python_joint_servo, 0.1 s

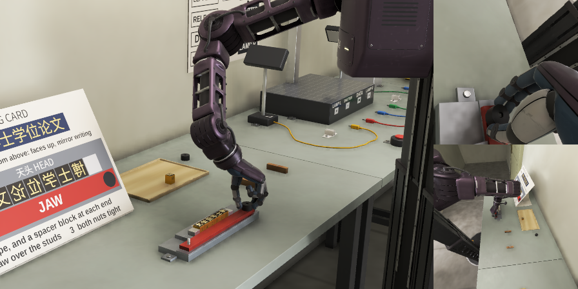R joints 70 20 -125 91 -76 66 55, 290 -83 840, 0 1 -100, -98 -17 0, 20, tips 12 21 105, 20 54 106, 5 53 106, -8 34 55, -18 33 50. Torso joints 802. Base. Camera 489 1350 1448, -8 -95 -31, -100 8 3
arm.servo_j([1.218, 0.348, -2.189, 1.583, -1.325, 1.155, 0.955])
arm.gripper.move(0.020)
arm.move_thumb(0.012, 0.021, 0.105)
arm.move_index(0.020, 0.054, 0.106)
arm.move_middle(0.005, 0.053, 0.106)
arm.move_ring(-0.008, 0.034, 0.055)
arm.move_little(-0.018, 0.033, 0.050)
torso.move(0.802)
base.move(0.000, 0.000, 0.000)

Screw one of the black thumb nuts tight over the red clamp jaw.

arm.gripper.move(0.002)
arm.move_thumb(0.015, 0.048, 0.094)
arm.move_index(0.018, 0.043, 0.101)
arm.move_middle(0.004, 0.043, 0.100)
arm.move_ring(-0.008, 0.034, 0.052)
arm.move_little(-0.017, 0.033, 0.048)
